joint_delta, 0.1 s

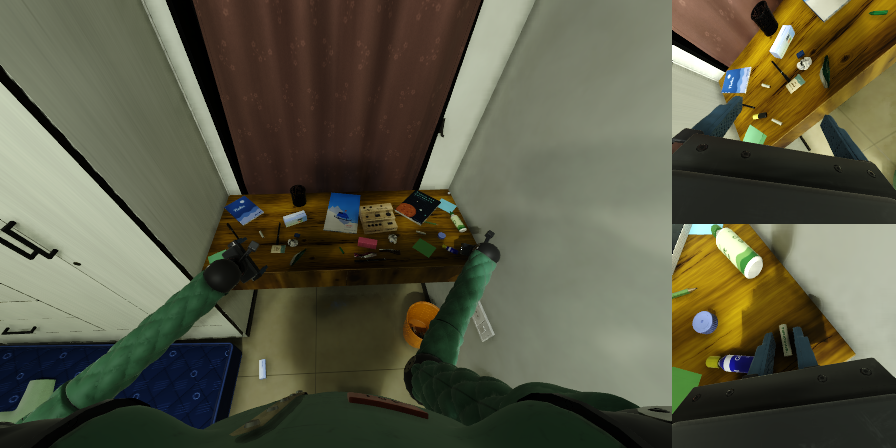R joints 14 -3 41 84 3 -55 -23, 749 -601 16, 60 -24 -76, -37 -93 0, 26. L joints -6 44 -24 129 4 -60 -8, 606 281 211, 76 -6 -65, -56 -57 -60, 110. Torso joints 916. Base. Camera 136 3 912, 66 -1 -76, -1 -100 0

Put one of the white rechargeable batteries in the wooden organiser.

R500501500495499503500474 L500500500500500499500500 B500500500
